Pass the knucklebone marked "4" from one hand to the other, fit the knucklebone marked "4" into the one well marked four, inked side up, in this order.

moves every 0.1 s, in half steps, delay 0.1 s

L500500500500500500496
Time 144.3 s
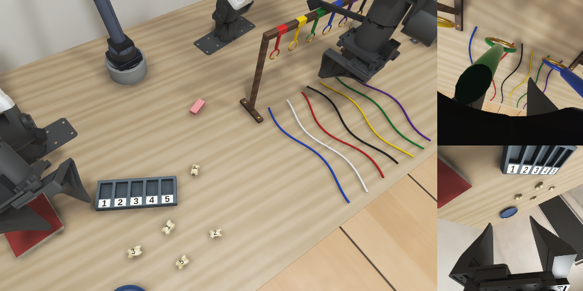C558 R441622290554569451581474553075 L567620375498600501573501569075

L494492495496502499500
L482480487491506495488
L462456470481512491500
L437430450470520486485
L415422433465526484500
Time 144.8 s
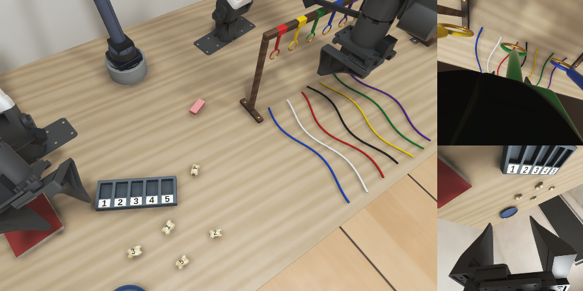C558 R442622290554569451581475553075 L563616371501600494577503564049

L397432423468530487492
L388458418481534491500
L385484415493536493500
L385506418497538494500
L378528428501540496500
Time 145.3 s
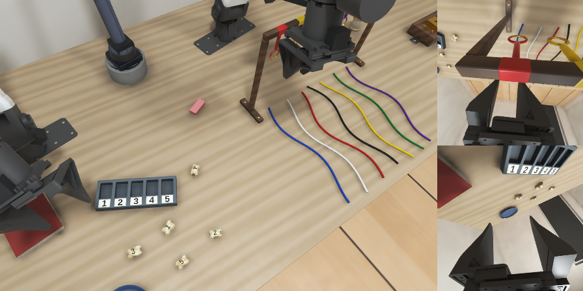C558 R442622290554569451581474553075 L537606353504597477592505539036

L379552440501542496500
L386570441496544496500
L394590443491542498500
L403606446489540498500
L412612451486538498500
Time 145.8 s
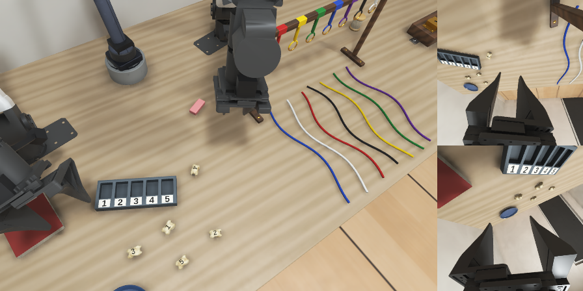C558 R442622290554569451581474553075 L509619338497596471600504504036

L418610459483536498500
L435588473484530499500
L456560486490520499500
L473536494494512500500
L486526498
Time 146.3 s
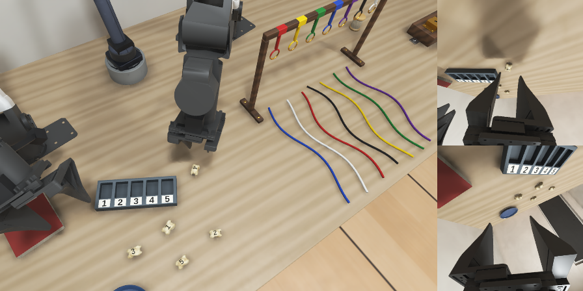C558 R442622290554569451581474553075 L494637330491591459598502482036

hold
L494516503503504500500
hold
L496514504
hold
hold
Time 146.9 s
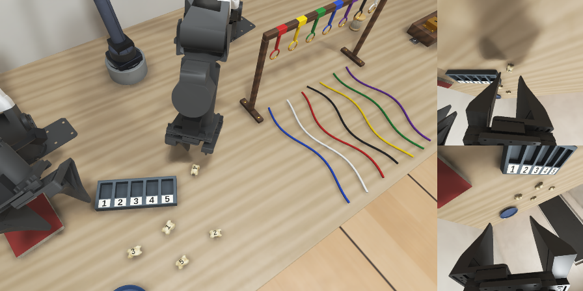C558 R442622290554569451581474553075 L494638330490591459598502481036

hold
L497518497501500499500
L497526492501498499500
L495538487501496499500
L497544486
L497546483501496499500
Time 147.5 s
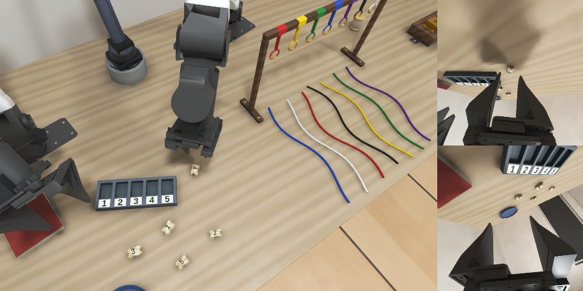C558 R442622290554569451581474553075 L493641329491591459598501482036

L498546485501496499500
L498540487501496499500
L498530490
L498522493
hold
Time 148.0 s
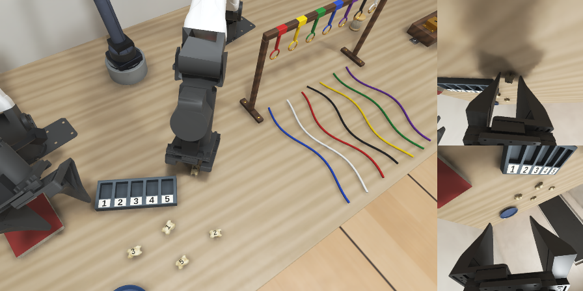C558 R442622290554569451581474553075 L493648325492591459599502483036

hold
hold
hold
L500508497500498500477
L499500499500500500500
L496500499
L499500499500500500495
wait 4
R503500500496492502496 L497492497497502497500
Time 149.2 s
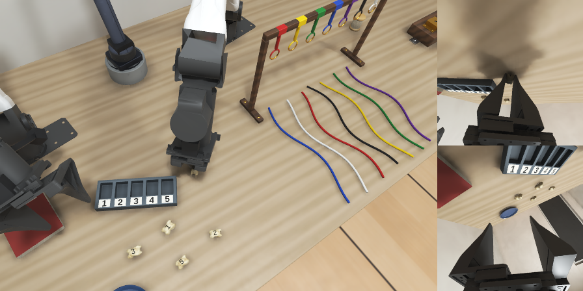C558 R442622290554569451581474553075 L493648325492591459599502483016

R510498501490482505485 L497482494494504495500
R518496501479466508500 L498464493488508489500
R527494503471450511487 L501444490482514484500
R534496504465438511500 L499434486475518477500
R537498507464434510490 L499438483471522470500
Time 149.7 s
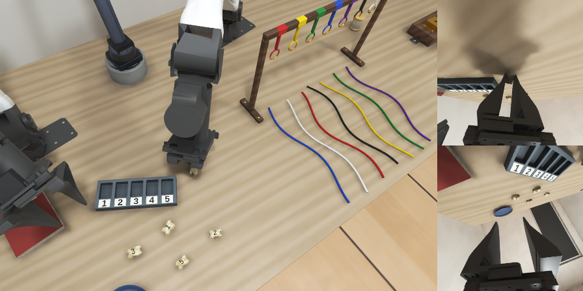C558 R444621290559566454570486570047 L493645325495589455598495479016

R537498507461434507500 L498450482469524469500
R536498509459434503500 L497458483469524469500
R537498510458436502500 L498462482469522469500
R539498511456436497500 L498462482468524467500
R540496510454438493500 L496460480468524467500
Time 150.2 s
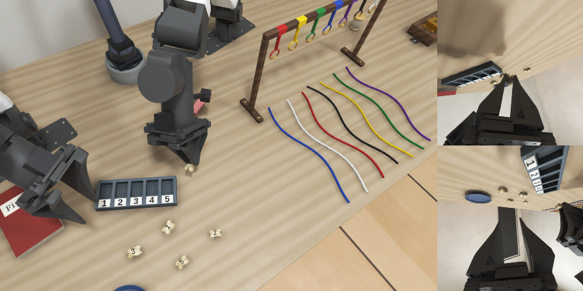C558 R452619291576557470524519595037 L492635321505577436588466466016

R537498510454438490500 L496460480466524469500
R537496510454440485500 L495462479466524469500
R534496510455440480500 L496464480466522469500
R534496510455444478500 L495464482468522467500
R534494513455444475500 L495464482468524467500
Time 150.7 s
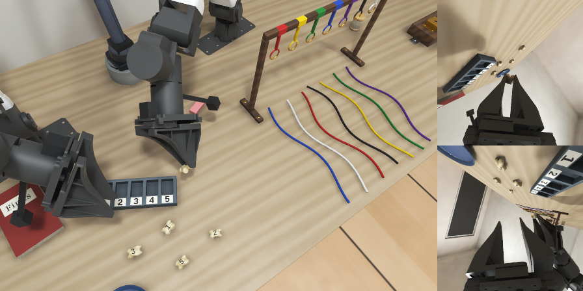C558 R461617294591542493481554582037 L491629316507557418568437462016

R539494517454446471500 L495462482466524469500
R542494520453450468500 L494462483468522470500
R549498526454454471500 L491464483469522471500
R551500531455458475500 L490470485471522473500
R542502531464466480500 L491484489479518478500
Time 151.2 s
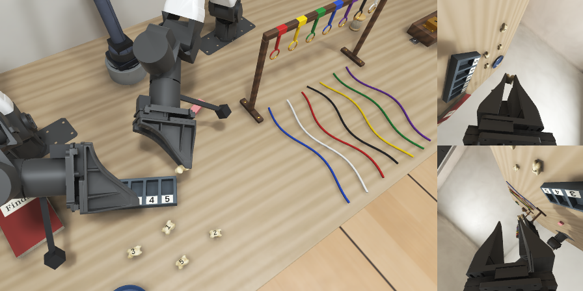C558 R471615297595523521470586542037 L490622311502533406542414471016

R527506527477476487500 L493500493490512485500
R515508519488486492500 L496512499495508490500
R508508512 L497516500
R503506508499494499500
hold
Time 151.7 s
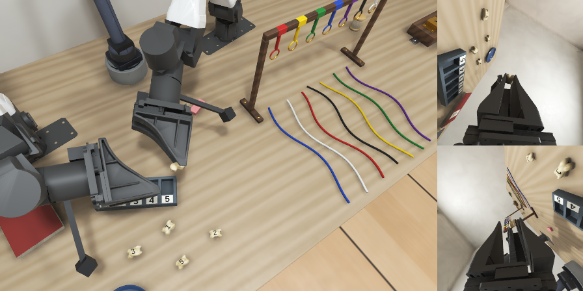C558 R478615301593519532474594520037 L489619309496521402530407478016

hold
L500510500
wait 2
R505500510499500499500 L499504499
R509496517 L499498499500500500500
R512496525497500497500
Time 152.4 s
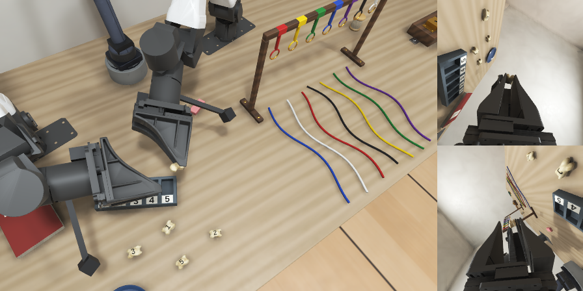C558 R478615302593519533474595519037 L488619309496522402530407478016

R514496532496500496500 L501498499
R516496536497500494500
R517496535497500494500
R515496528
R511496521497500497500
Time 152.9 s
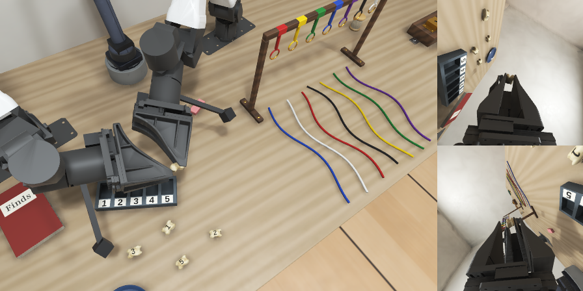C558 R482614309593517533477596516037 L489619309497522402530407478016

R505496513
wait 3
R500498503
hold
hold
R499498501
R499498501499502499475
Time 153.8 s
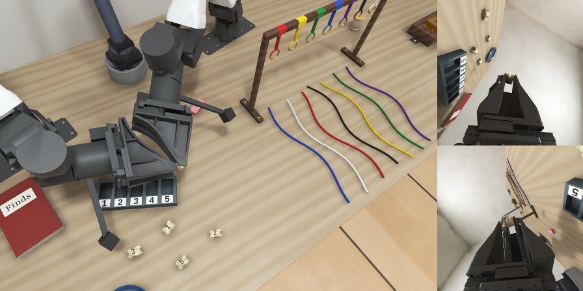C558 R484614311593517533477596516037 L488619309497522402530407478016

R500498500500500500500
R501498499
hold
hold
R501498501500498500494 L500496497499500501512
hold
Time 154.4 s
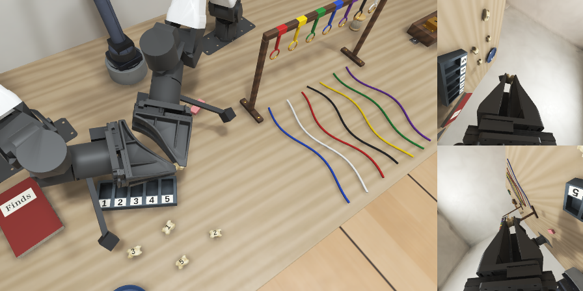C558 R484614311593516533478596515016 L489619309497522402530407478016

L499496499
hold
R500500497503502500500 L504496501
R497500492506506500500 L510496510
R491504483514514502500 L517496526501498501500
R480512471526526510500 L525494550505496507500
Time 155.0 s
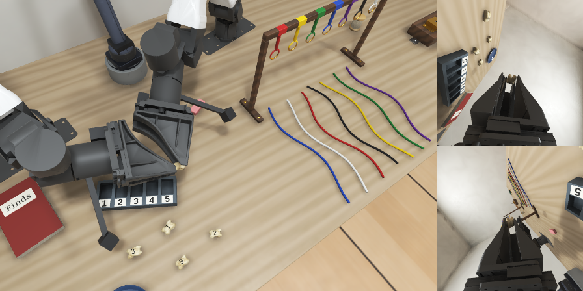C558 R484613310594515531478596518016 L489619310497522403530407478028

R477512465538538518500 L525490567513488515504
R482510472545544522500 L523488581524480525500
R489510482549548524500 L520488590534474531506
R494504492549552518500 L514492597540472537500
R497496497547556511500 L508490597542470537503
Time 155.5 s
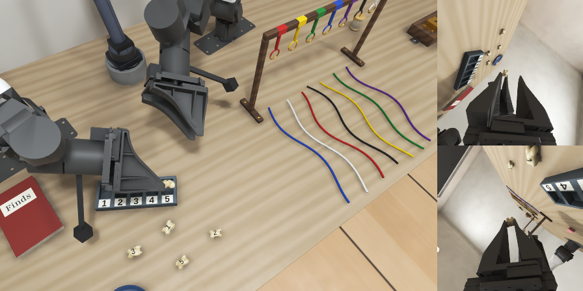C558 R479618305596526506475578557016 L494618327503540408549419466036

R497498500546558507500 L504482593540466537500
R496498502544558505500 L504476593538466538504
R494498503544558505500 L504474593538466538500
R493498505543560504500 L501474593538468538503
R493498507543560504500 L501476593538468538500
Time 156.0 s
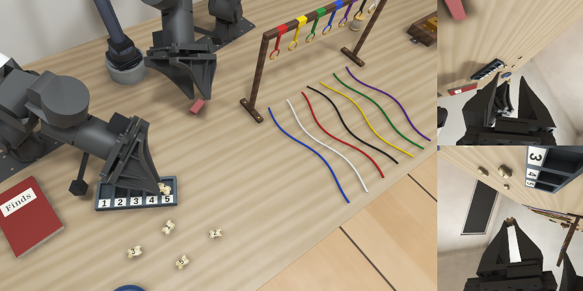C558 R478620305588537471508548587016 L496617351508573432578453459046

R493504510541560505500 L502476592537468540503
R492510509540562504500 L501476591537468540500
R490512510538564503500 L500478576531474534500
R489510512537564504500 L498482555522480526500
R491508513535564503500 L497484530512488517500
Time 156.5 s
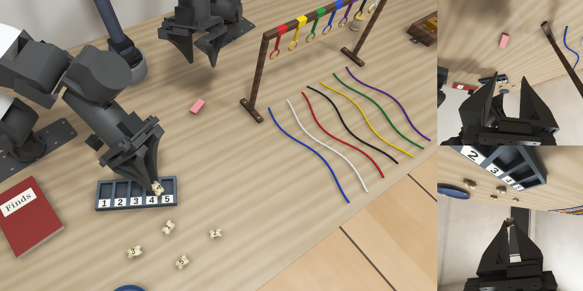C558 R475623307564555447553518583016 L497615371498591459595489471049

R491508513533566503500 L496486513
R491510516531568502500
R491512519528566502500
R491518524528566502500
R494530530528566502500
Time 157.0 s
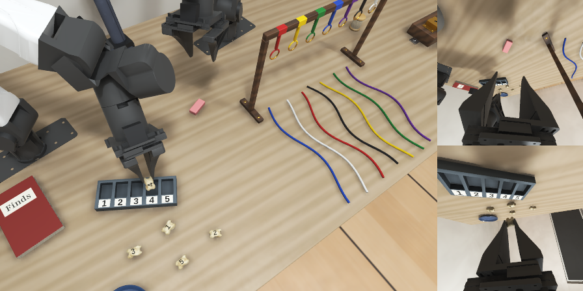C558 R473627312531573439590499544016 L497614374496593463596494474049

R498534526521556501500
R499530516516540501500
R500520508510522501500
R502510504506510500500
hold
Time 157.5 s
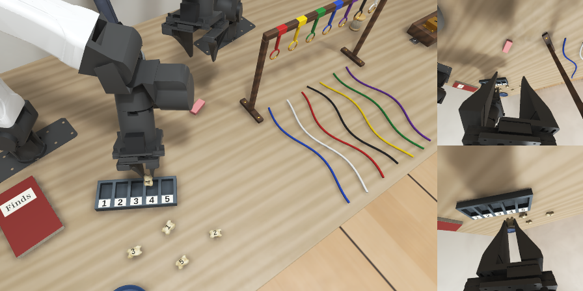C558 R472634316510582444599495510016 L497614374496593463596494474049

hold
R501502501501502501500
hold
R501502501
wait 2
R500510497499502501500
R500518494497500503500
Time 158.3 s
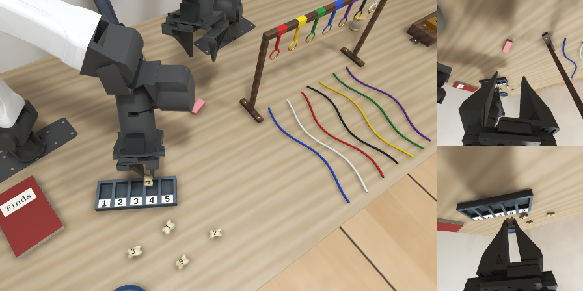C558 R472634316509582444599496510016 L497614374496593463596494474049

R498526490
R495534493497500500500
R495536493
R497536492
R498528493
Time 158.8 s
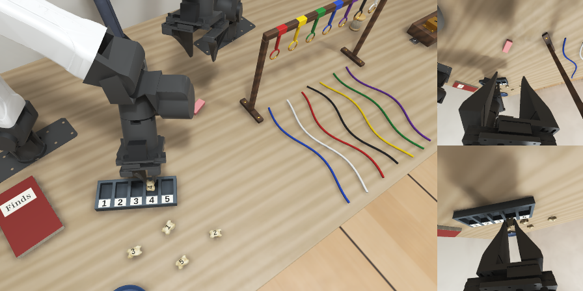C558 R472640315510581443599495509016 L497614374496593463596494474049

R497524494
R498516496
R497512494
hold
hold
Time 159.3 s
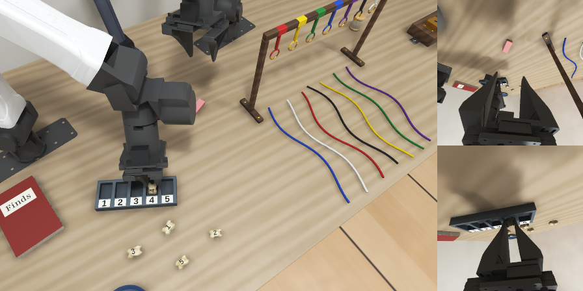C558 R472643315510581443599495509016 L497614374496593463596494474049

hold
R496508496497500503510
R497508494497500503503
R498504496499500501500
R501500501500500500500
R503496503
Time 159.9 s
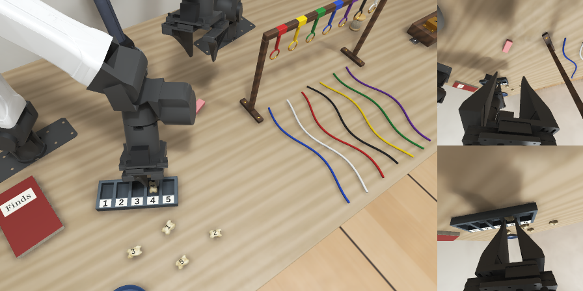C558 R473643315510581443599495510019 L497614374496593463596494474049

R501490501
R502478504
R503464508501500499500
R503452517507500498500
R503440530514500499500
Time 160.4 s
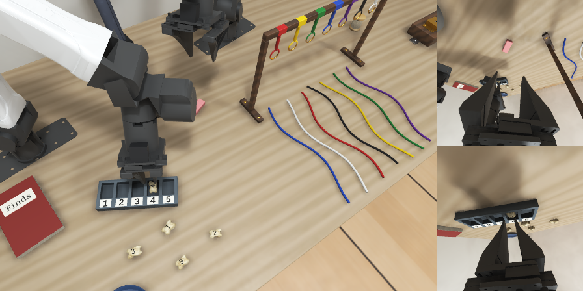C558 R472640316508582443599497510019 L497614374496593463596494474049

R500434541520502502518
R498430550527502506500
R496436548527502506528
R497452538523500505500
R497474524514500502500
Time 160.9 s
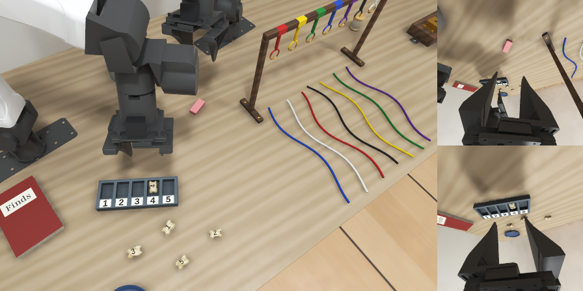C558 R471625325504591458600499509055 L497614374496593463596494474049

R499488513
hold
hold
hold
hold
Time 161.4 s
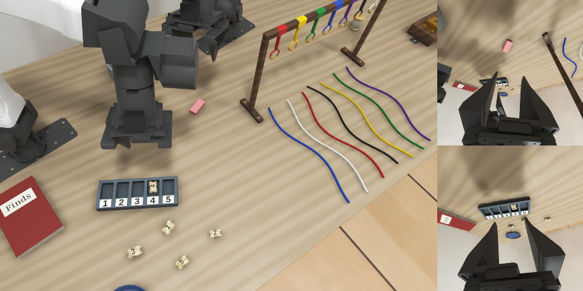C558 R471624327503592462600500509055 L497614374496593463596494474049

hold
hold
R503496506
hold
hold
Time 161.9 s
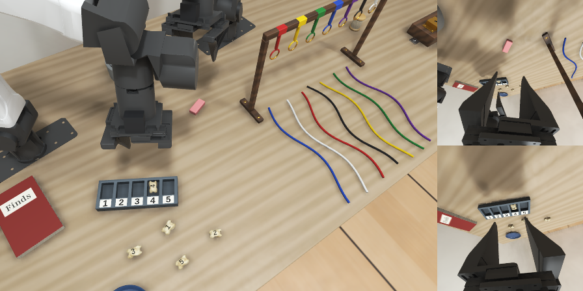C558 R471624327503592462600500509055 L497614374496593463596494474049

done
